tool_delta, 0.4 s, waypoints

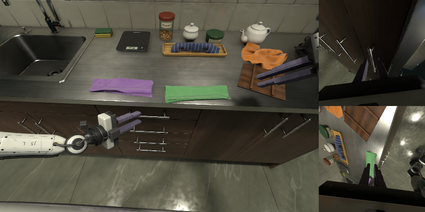R 313 294 328, -45 79 41, -4 44 -90, 14. L -97 533 350, 64 39 66, 3 -87 50, 30. Base. Head 3 52. Camera 1344, 0 79 61, 100 0 0

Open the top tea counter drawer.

R500500500 L500500518500499500500 E500500
